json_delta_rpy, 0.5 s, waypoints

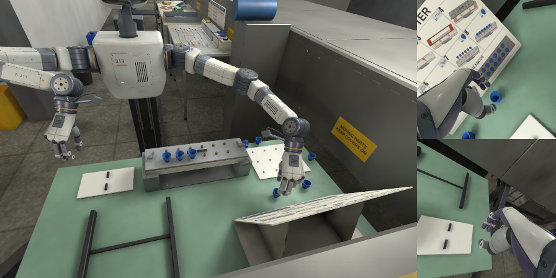R 486 -207 166, -1 1 -100, 92 -38 -1, 26, tips 15 27 125, 24 67 125, 6 68 125, -10 40 66, -21 39 60. L 698 503 69, -1 0 -100, -94 33 1, 43, tips 15 -18 125, 24 -76 125, 7 -76 125, -10 -40 66, -21 -39 60. Base. Camera 1085 97 690, -73 21 -65, 24 97 5

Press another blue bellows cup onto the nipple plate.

{"right": {"position": {"x": -0.1, "y": 0.0, "z": 0.0}, "thumb": {"thumb_x": -0.2, "thumb_y": -0.5, "thumb_z": -0.8}, "index": {"index_x": 0.4, "index_y": -0.4, "index_z": 0.2}, "middle": {"middle_x": -0.5, "middle_y": 0.0, "middle_z": 0.3}, "ring": {"ring_x": -0.1, "ring_y": 0.8, "ring_z": -0.4}, "little": {"little_x": 0.2, "little_y": 0.2, "little_z": 0.5}}, "left": {"position": {"x": 0.9, "y": -1.7, "z": -10.7}, "rotation": {"roll": 0.3, "pitch": -0.8, "yaw": -0.5}, "thumb": {"thumb_x": -0.1, "thumb_y": -0.2, "thumb_z": 0.0}, "index": {"index_x": 0.0, "index_y": -0.2, "index_z": 0.0}, "middle": {"middle_x": 0.1, "middle_y": 0.0, "middle_z": 0.7}, "ring": {"ring_x": 0.0, "ring_y": -0.1, "ring_z": 0.2}, "little": {"little_x": 0.3, "little_y": -0.1, "little_z": -0.5}}, "base": {"forward": -0.1, "left": 0.0, "turn_left": 0.0}}
